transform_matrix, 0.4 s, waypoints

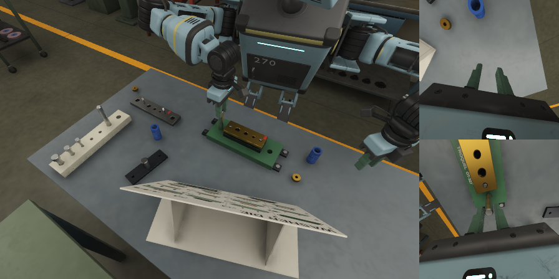R 454 -125 120, 0 -1 -100, 98 -19 0, 23. L 512 332 132, 1 0 -100, -61 79 -1, 31. Base. Camera 961 49 650, -56 -25 -79, -38 93 -2
right matrix: 0.186 0.983 -0.002 0.454 0.983 -0.186 -0.007 -0.125 -0.007 0.000 -1.000 0.120; gripper: 0.023
left matrix: -0.795 -0.607 0.005 0.512 -0.607 0.795 -0.004 0.332 -0.002 -0.006 -1.000 0.132; gripper: 0.031
base: 0.000 0.000 0.000

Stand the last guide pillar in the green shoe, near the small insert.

right matrix: 0.186 0.983 -0.002 0.474 0.982 -0.186 -0.007 -0.180 -0.007 0.000 -1.000 0.162
